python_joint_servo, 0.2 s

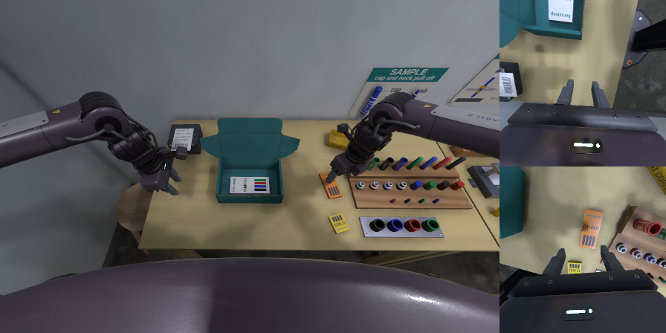R joints 87 58 -110 98 -67 -4 104, 462 -300 923, 2 3 -100, 42 -91 -2, 68. L joints 82 64 -97 117 -72 -4 52, 400 224 972, 0 -16 -99, -100 -1 0, 34. Torso joints 830. Base. Head 0 58. Camera 125 0 1526, 53 0 -85, 0 -100 0
right.servo_j([1.520, 1.013, -1.913, 1.708, -1.161, -0.070, 1.819])
right.gripper.move(0.068)
left.servo_j([1.437, 1.116, -1.686, 2.038, -1.257, -0.062, 0.901])
left.gripper.move(0.034)
torso.move(0.830)
base.move(0.000, 0.000, 0.000)
head.move(0.001, 1.013)

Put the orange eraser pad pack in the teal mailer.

right.servo_j([1.479, 0.970, -1.901, 1.618, -1.155, -0.073, 1.933])
